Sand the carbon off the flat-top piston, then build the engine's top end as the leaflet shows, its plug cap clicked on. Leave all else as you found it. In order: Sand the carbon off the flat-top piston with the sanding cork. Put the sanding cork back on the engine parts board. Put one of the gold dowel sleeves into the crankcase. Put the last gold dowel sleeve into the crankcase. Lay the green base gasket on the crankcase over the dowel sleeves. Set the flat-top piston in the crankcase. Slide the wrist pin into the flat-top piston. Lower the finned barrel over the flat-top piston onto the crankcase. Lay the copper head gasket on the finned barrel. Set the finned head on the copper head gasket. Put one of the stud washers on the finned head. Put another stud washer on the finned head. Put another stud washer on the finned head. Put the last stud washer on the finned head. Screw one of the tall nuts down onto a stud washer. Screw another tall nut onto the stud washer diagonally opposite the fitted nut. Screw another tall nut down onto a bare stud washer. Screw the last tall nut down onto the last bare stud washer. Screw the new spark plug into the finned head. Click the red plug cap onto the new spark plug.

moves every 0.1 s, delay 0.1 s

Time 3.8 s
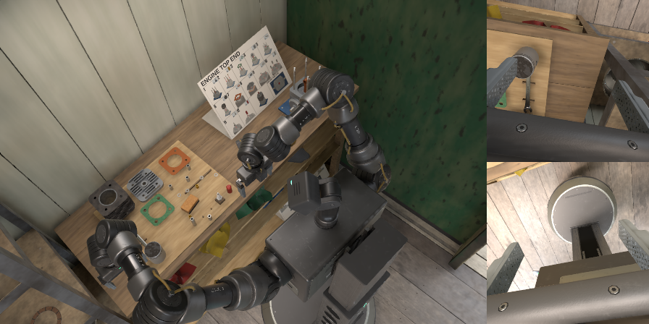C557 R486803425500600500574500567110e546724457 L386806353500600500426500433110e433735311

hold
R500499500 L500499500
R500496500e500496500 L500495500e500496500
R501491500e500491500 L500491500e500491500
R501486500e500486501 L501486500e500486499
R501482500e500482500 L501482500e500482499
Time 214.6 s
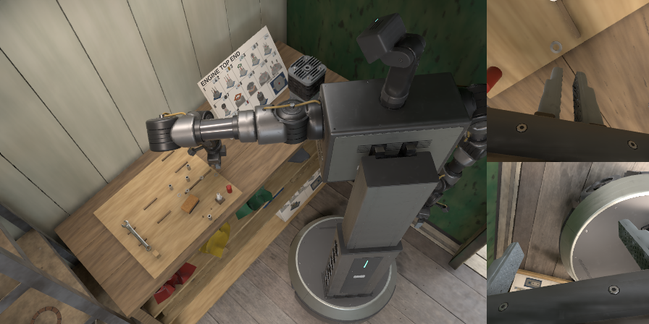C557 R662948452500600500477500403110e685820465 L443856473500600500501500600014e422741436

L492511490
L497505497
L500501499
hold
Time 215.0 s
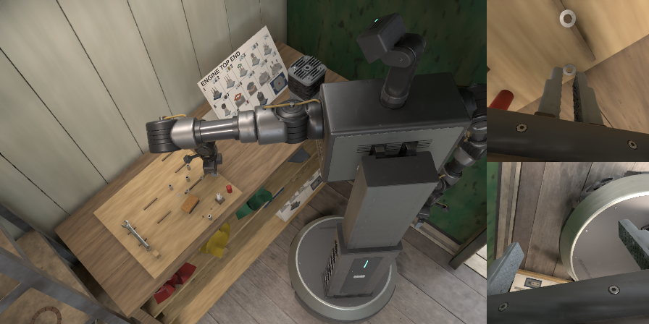C557 R662948452500600500477500403110e685820465 L441859470501600500502500600014e422741436

hold
hold
hold
L501504501500500501510
L501508502
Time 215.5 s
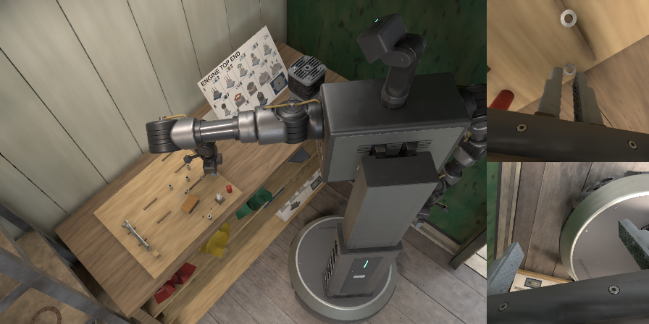C557 R662948452500600500477500403110e685820465 L441859470500600500502500600014e422741436

L501511502
L501511502
L500510500
L500509500
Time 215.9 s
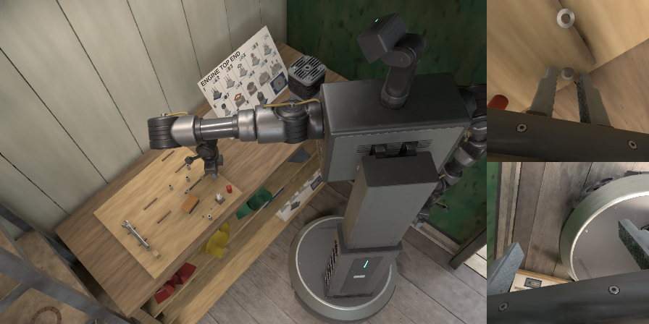C557 R662948452500600500477500403110e685820465 L441864471500600500502500600024e422743441

hold
L501502500
hold
hold
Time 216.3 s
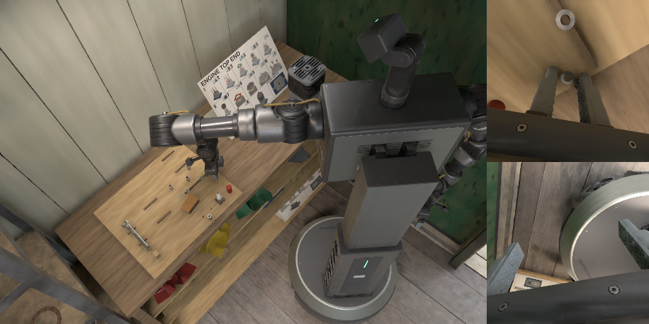C557 R662948452500600500477500403110e685820465 L441865471499600500502500600024e422743442

L500502500500501500487
hold
hold
hold
hold
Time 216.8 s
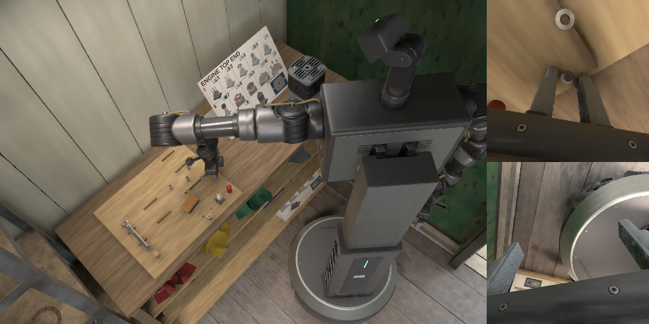C557 R662948452500600500477500403110e685820465 L441865471499600500503500600024e422743442

hold
hold
hold
L501496500
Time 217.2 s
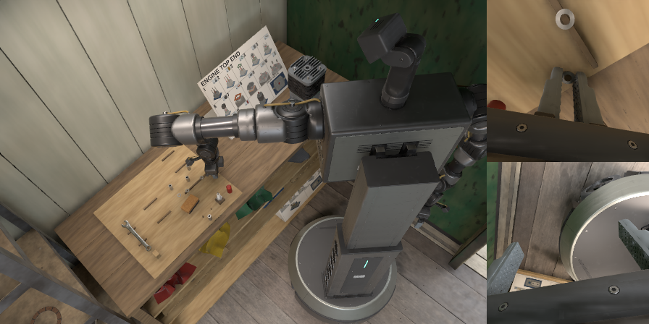C557 R662948452500600500477500403110e685820465 L441865471499600500503500600014e422743442

L501487501501501500500
L507476510501503499500
L516469521501505499500
L526468534501506499500
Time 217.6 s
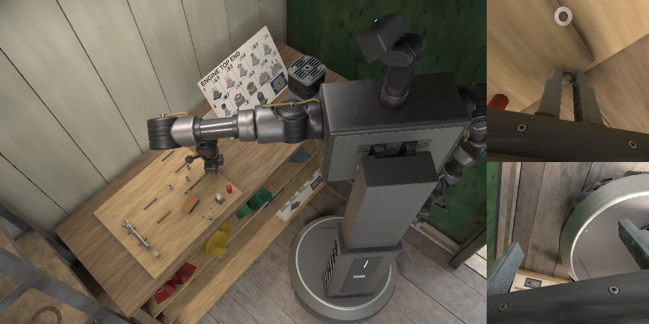C557 R662948452500600500477500403110e685820465 L442860472500600501505499600014e422742438

L532473542501508498500
L536477546501509498500
L538479546502510498500
L540479544502510498500
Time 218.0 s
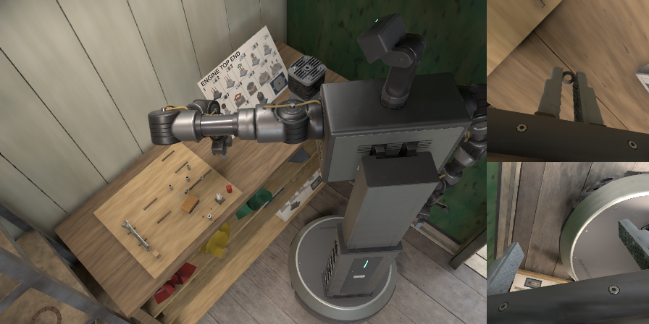C557 R662948452500600500477500403110e685820465 L456848491503600503517497598014e423742452

L541477544503510498500
L541476542503511498500
L541475542503511498500
L541474540503511498500
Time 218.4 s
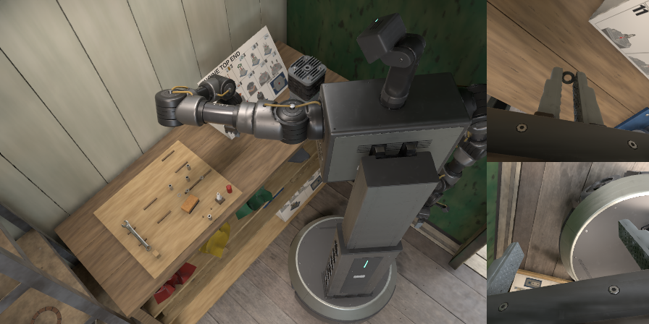C557 R662948452500600500477500403110e685820465 L471838509506600506532492594014e428741470

L541473539503511498500
Re500500500 L542471538503511499500e523484544
L542469537503511499500e527481543
L541468535503511499500e526479538
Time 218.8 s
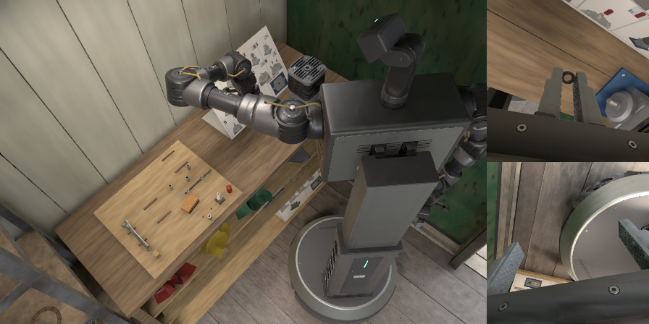C557 R662948452500600500477500403110e685820465 L488827526509599510546487588014e436736489

L541468534503511498500
L542466533503511498500
L542465532503510499500
L541465530504509499500
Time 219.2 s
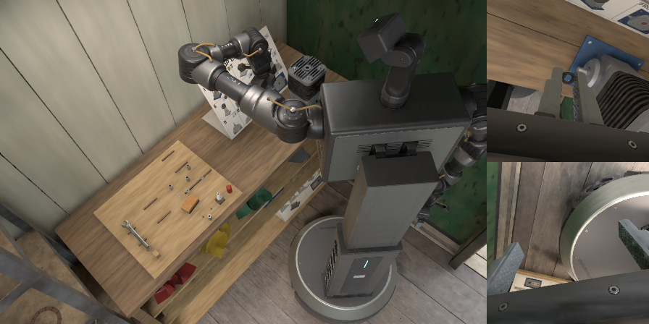C557 R662948452500600500477500403110e684820465 L504813540513598512559483579014e448728503

L543465530504509499500
L541469527503508499500
L539477524502507499500
L530490518502505499500e526491516
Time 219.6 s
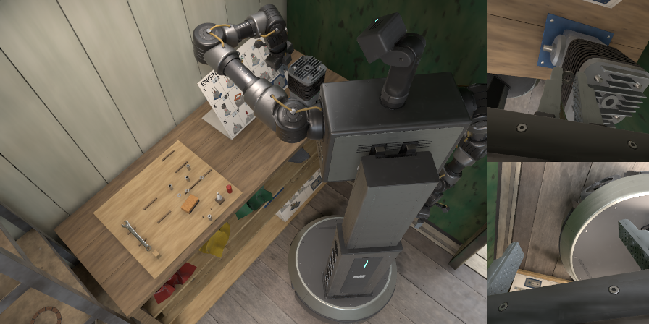C557 R662948452500600500477500403110e684820465 L521800553515598515567479571014e461721513

L518504511502503500500
L507510504
L501508500501501500500
hold
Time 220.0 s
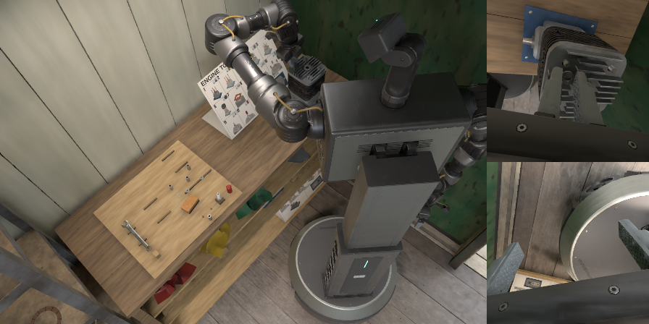C557 R662948452500600500477500403110e685820465 L527801557516598516570478568014e465721516

hold
hold
L502505502
L502510504
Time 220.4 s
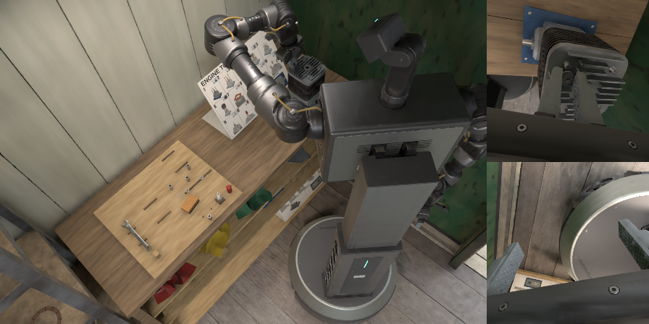C557 R662948452500600500477500403110e685820465 L527801557516597516571477567014e465722516

L502513504
L501511502
L500508500
L500505500
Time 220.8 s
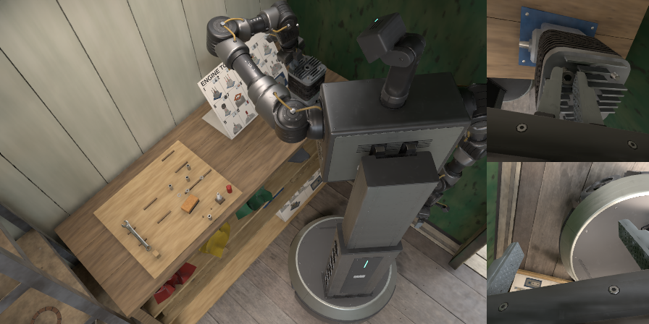C557 R662948452500600500477500403110e685820465 L528805558516597516571477567014e466724518

L500503500
hold
hold
hold
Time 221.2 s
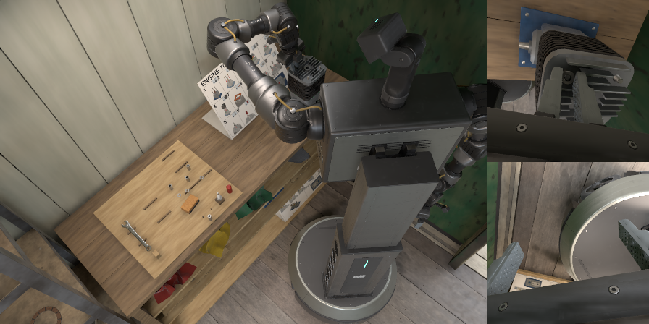C557 R662948452500600500477500403110e685820465 L528807558516597516571477567014e466725518

L500500500500500500510
L500500500500500500509
hold
hold
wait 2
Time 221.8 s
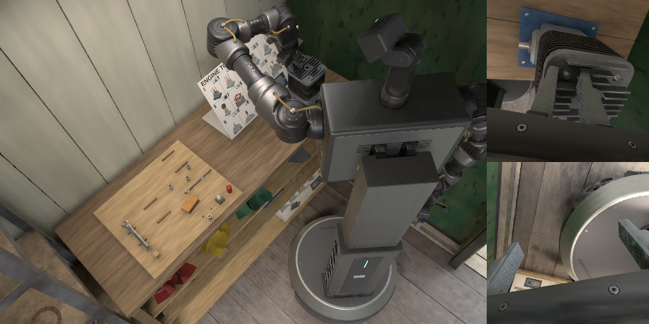C557 R662948452500600500477500403110e685820465 L528807558516597516571477567023e466725518

L500494500
L499484500
L491472500499500500500e495479493
L477463499499501501500e488466485
L461468495499501502500e478470478
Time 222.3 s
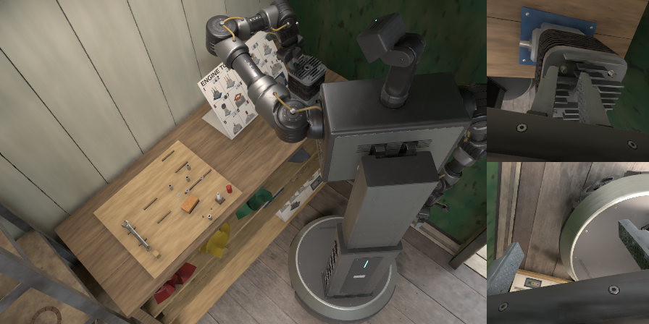C557 R662948452500600500477500403110e685820465 L526799558516598516571478567023e463717514

L447486489498501502500e467489473
L440508483498501502500e461506470
L442523479498502502500e462514470
L448532474498502503500
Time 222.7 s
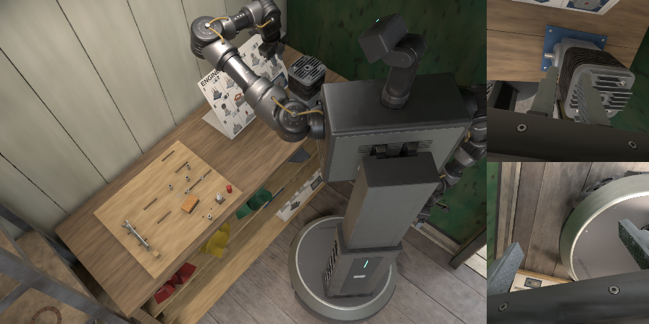C557 R662948452500600500477500403110e685820465 L505795552513598513572481566023e449716502

L455537470498501503500
L462541467498501503500
L468544465498501502500
L475545466498501502500
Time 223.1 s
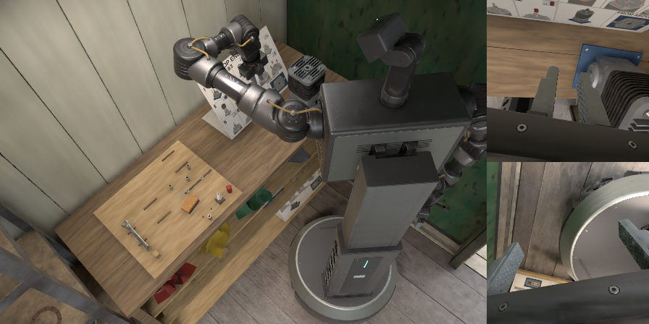C557 R662948452500600500477500403110e685820465 L489809541510599511574485565023e440724493

L482543468499501502500
L491535474
L498526481500501501500
L501515489
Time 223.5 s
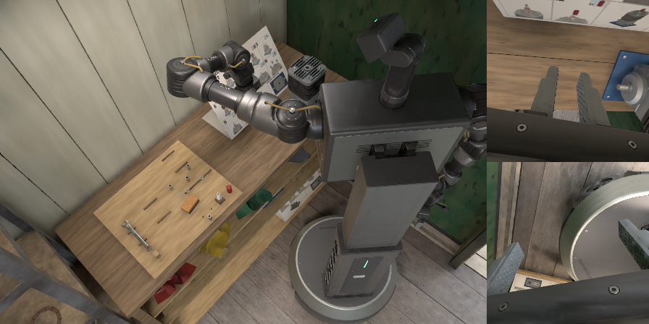C557 R662948452500600500477500403110e685820465 L481827527508599509576488564023e434735484

L501506496
L500502499
hold
hold
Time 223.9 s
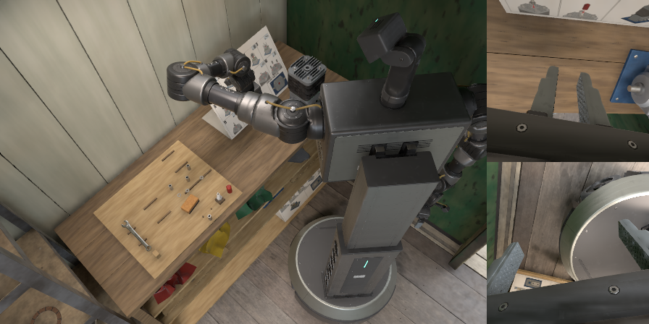C557 R662948452500600500477500403110e685820465 L482830525508599509576488564023e434736484

B500500501
B500500511
B499500529
L499500499 B498500545
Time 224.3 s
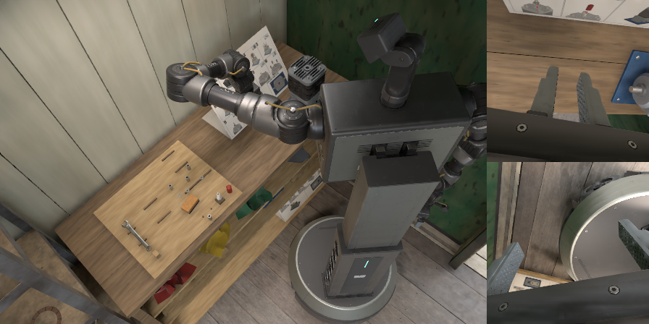C557 R661948455500600500481500402110e683820468 L479830522507599509574489567023e432736479

B498500550
R499499500 L498500498 B498500542
B499500525
R501501500 L502499501
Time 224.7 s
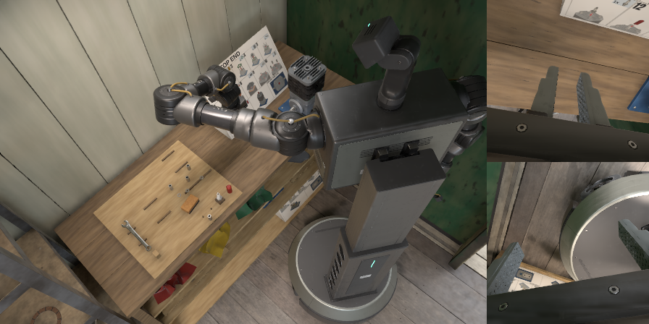C557 R657948463500600500493500400110e677820480 L467830507507599510565488575023e426736459

L503499503
L502500502499500500500
L500500500
hold
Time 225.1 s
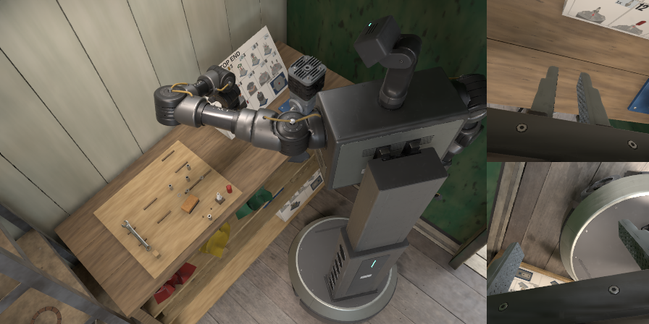C557 R657948463500600500492500400110e677820479 L468830508507599509565489575023e426736460

hold
hold
hold
L495494498
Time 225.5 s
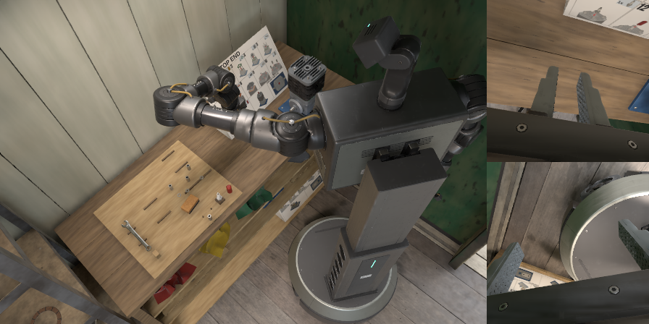C557 R657948463500600500492500400110e677820479 L468830508507599509565489575023e426736460

L486492495
L473505489499501501500
L463524484498501502500
L457536478498501502500
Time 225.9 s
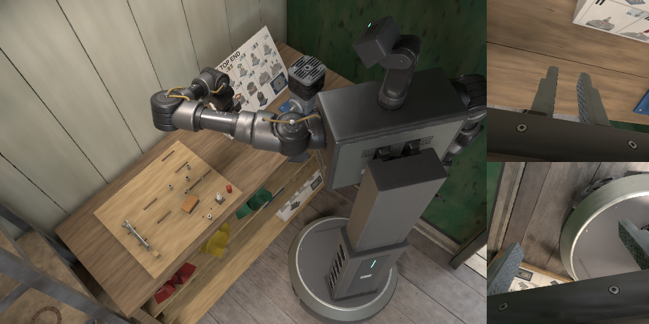C557 R657948463500600500492500400110e677820479 L458832504506600507566491574023e424737453

L455538473498502502500
L455534467498502503500
L457528462497502503500
L459521455497501503500
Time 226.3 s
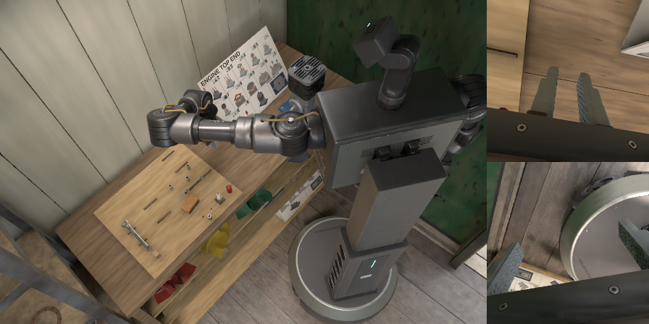C557 R657948463500600500492500400110e677820479 L440847490503600503568496573023e422742440

L463514452498501502500
L469511453499501502500
L477512458499501502500
L487514473499501501500
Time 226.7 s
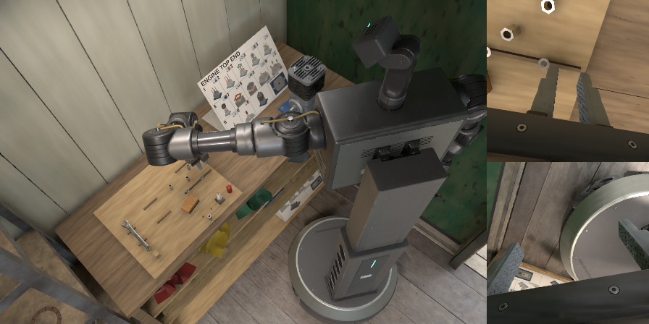C557 R657948463500600500492500400110e677820479 L428852471500600501569499572023e421742425

L495516488
L499511498
hold
L500500500
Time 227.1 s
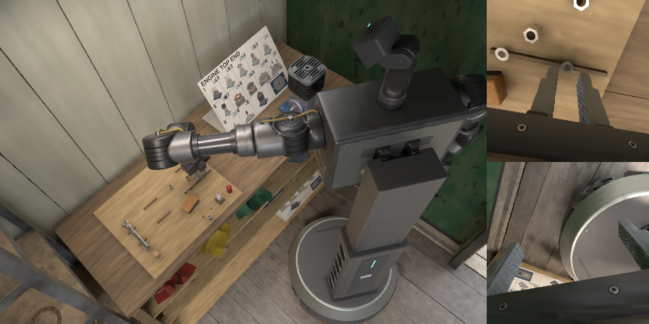C557 R657948463500600500492500400110e677820479 L427857468500600500570500572023e421743425

hold
hold
L500508500
L500516500
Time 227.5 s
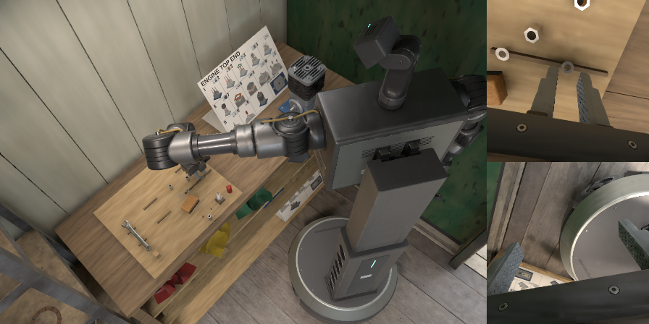C557 R657948463500600500492500400110e677820479 L427858467500600500570500572023e421743425

L500517499
L500512500
L500506499
L500502499
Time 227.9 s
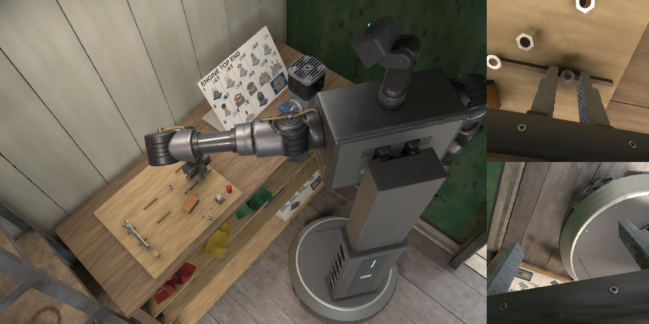C557 R657948463500600500492500400110e677820479 L427863467500600500570500572023e421745428

hold
hold
L500501500499500500488
hold
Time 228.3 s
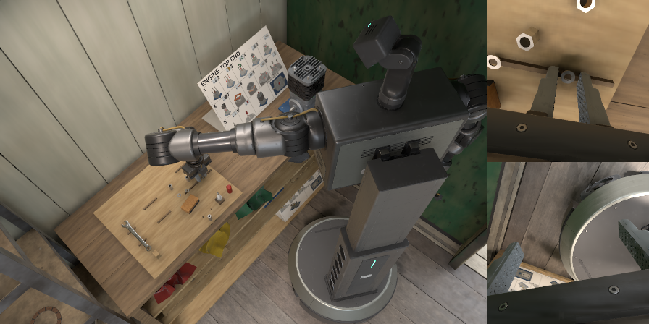C557 R657948463500600500492500400110e677820479 L427863467500600500570500572023e421745428

hold
hold
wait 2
L501495500
L501485500
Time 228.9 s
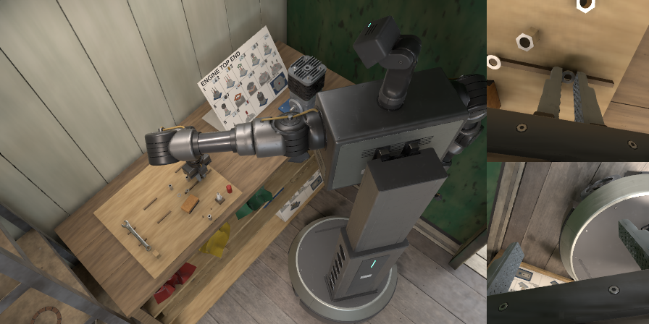C557 R657948463500600500492500400110e677820479 L427863467500600500570500572015e421745428

L508474506501499500500
L521467515502498499500
L535467524502498498500
L545473530502499498500
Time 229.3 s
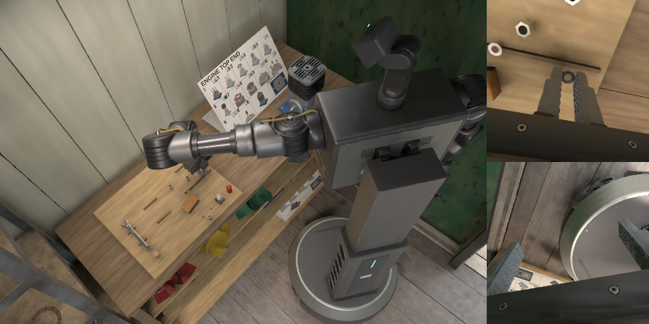C557 R657948463500600500492500400110e677820479 L432852471501600502568498573015e421742426

L549478534502499498500
L551479535502498497500e503497538
L550477534502498497500
L549474533503498498500
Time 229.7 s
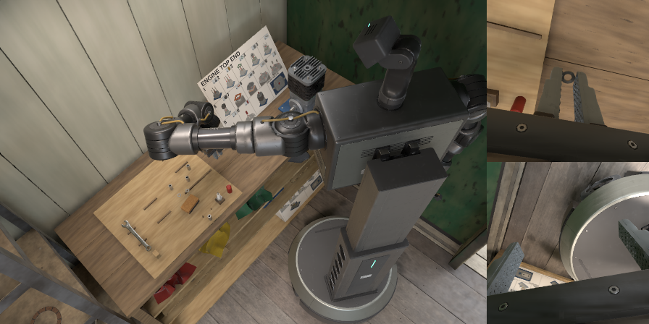C557 R657948463500600500492500400110e677820479 L451843486504600505567494574015e422741440

L546474530502498498500
L541476526502499498500
L532482521501499498500
L522491515
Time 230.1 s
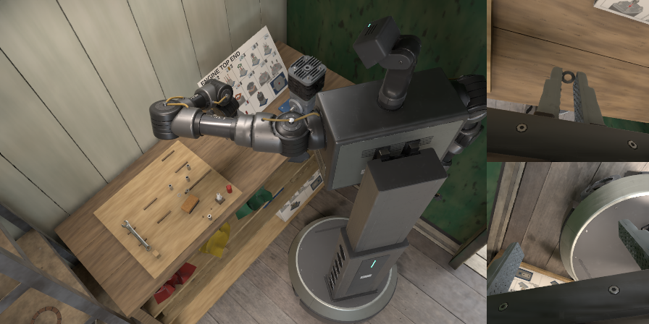C557 R657948463500600500492500400110e677820479 L469832498506599509565490575015e425739455

L512497509
L505500504
hold
L500500499501500500500
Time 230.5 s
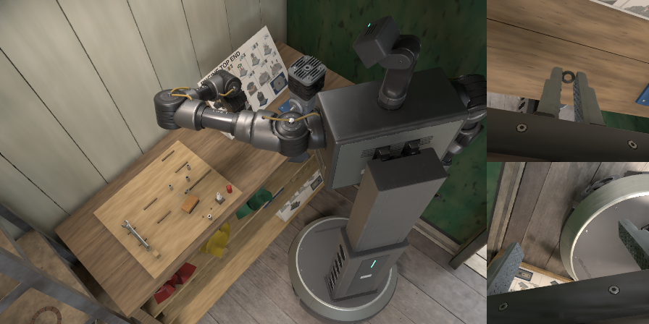C557 R657948463500600500492500400110e677820479 L473831501506599508565490576015e426739459

hold
L500500500
B500500499
B500500489
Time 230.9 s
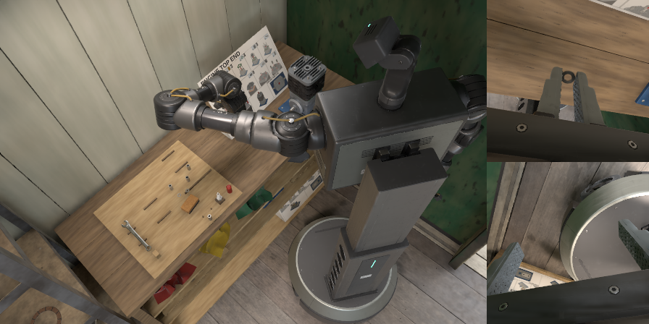C557 R657948463500600500492500400110e677820479 L473831501506599509564489576015e426739459

B500500472
B500500455
R501500499 L502500501 B500500448
B500500451
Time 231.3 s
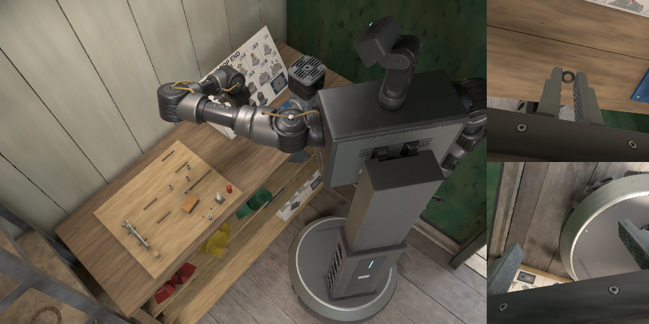C557 R660948456500600500483500401110e683820469 L481831511507599509571489569015e431739476

B500500466
B500500486
R499500501 L497500498
hold
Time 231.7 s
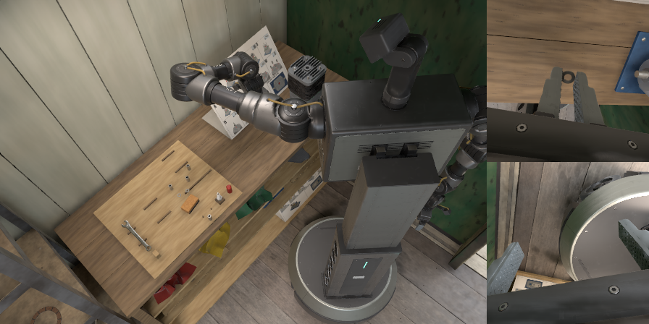C557 R663948449500600500475500403110e686820462 L489831519508599508577489563015e435739486

hold
hold
L502498500
L502489501
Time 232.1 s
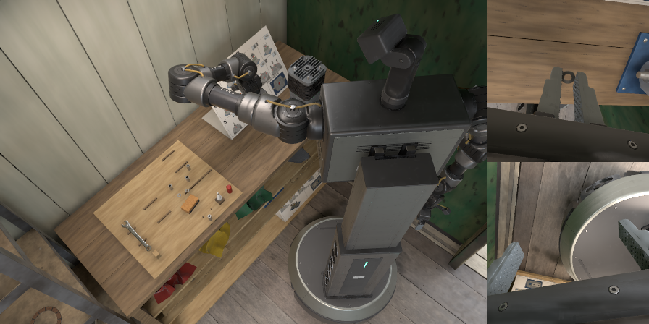C557 R663948450500600500475500403110e685820462 L488831519508599508576489563015e434739485

L506478503501500499500
L519468509501499499500
L534463514501498498500
L546463521501498498500
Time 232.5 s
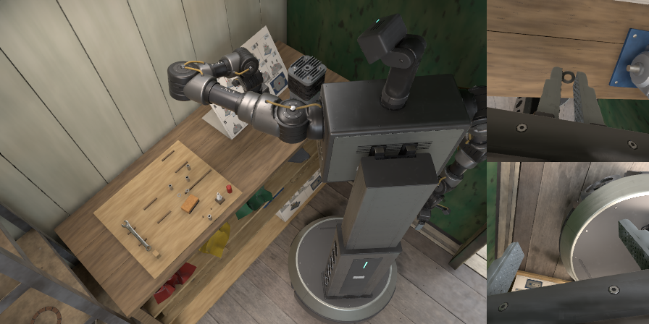C557 R663948450500600500475500403110e685820462 L491823520509599509576487564015e435736487

L553467524501499498500e536475542
L554469524501499497500e541467540
L554468524502498497500e541466535
L553469523502498497500e543473531
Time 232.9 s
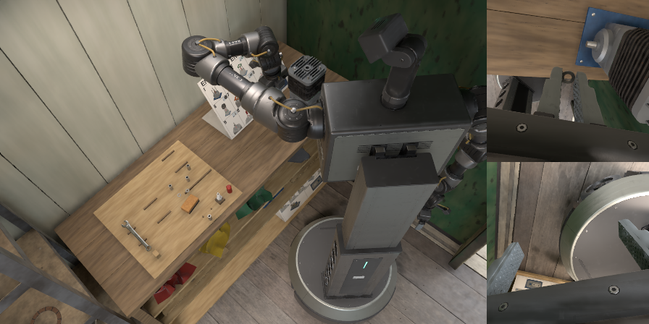C557 R663948450500600500475500403110e685820462 L514808532512599512574483565015e453721507

L553470523502498497500e541477527
L550478522502498497500
L544489519
L528504513501499498500
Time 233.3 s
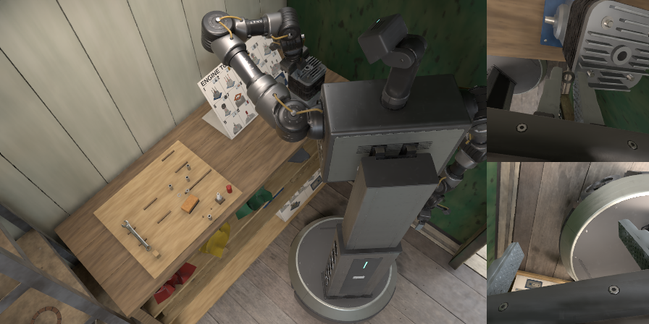C557 R663948450500600500475500403110e685820462 L534797541515598515571479567015e469715518

L513513506
L502512502
hold
hold
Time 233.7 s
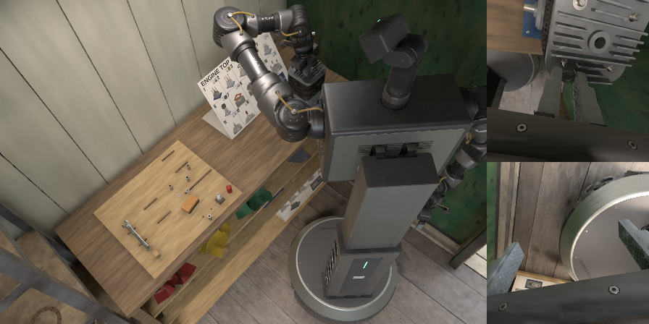C557 R663948450500600500475500403110e685820462 L540801544516597515570478567015e472718520

hold
hold
hold
L500506501
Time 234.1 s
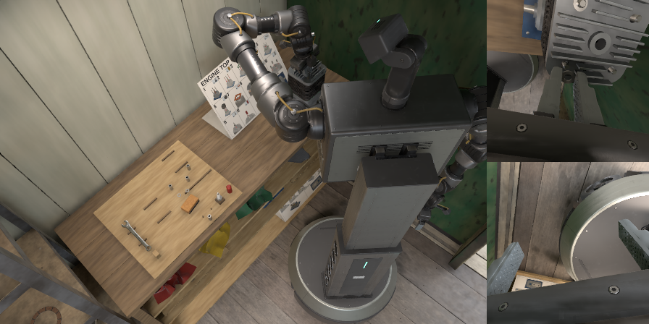C557 R663948450500600500475500403110e685820462 L540801544516597515570478567015e472718520

L501511502
L502513502
L502510501
L501508500
